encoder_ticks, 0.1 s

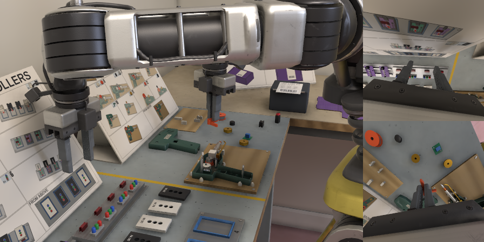R joints 84 41 -103 104 -99 74 -14, 421 -160 74, 0 0 -100, -98 20 0, 6. L joints 91 51 -107 92 90 -74 46, 475 278 100, 0 0 -100, 11 -99 0, 52. Torso joints 419. Base. Camera -163 810 495, 54 -76 -36, -82 -58 -1
3000,2515,875,3232,921,2894,1894,6,3079,2630,834,3090,3072,1207,2577,52,419,0,0,2048

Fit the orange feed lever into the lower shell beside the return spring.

2993,2487,881,3277,902,2908,2077,0,3078,2630,834,3090,3072,1208,2577,52,419,0,0,2048
